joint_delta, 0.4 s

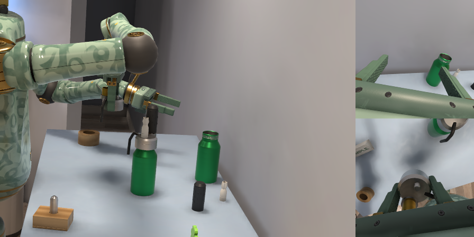R joints 107 14 -87 109 -116 112 76, 373 3 1074, 1 1 -100, -29 -96 -1, 58. L joints 42 41 -48 118 15 -48 -118, 585 121 1039, 89 -41 -19, -42 -91 -1, 106. Torso joints 330. Base. Camera 92 -1570 1457, 28 93 -25, 96 -27 9

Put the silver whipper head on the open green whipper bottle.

R501495499495500501499490 L499503501499500505500500 B486441439
